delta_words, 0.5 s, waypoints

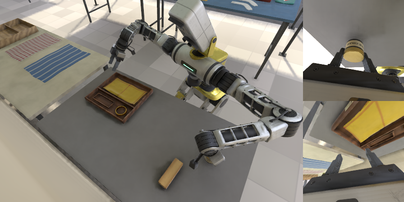R -275 635 843, -52 82 -23, 41 0 -91, 72. L 234 697 281, 37 91 17, -43 0 90, 54. Base. Camera 771, -3 76 65, 100 4 0

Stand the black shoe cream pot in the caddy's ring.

R right 0 L left 137 up 21 away 92 ccw 27 close 10 B500500500
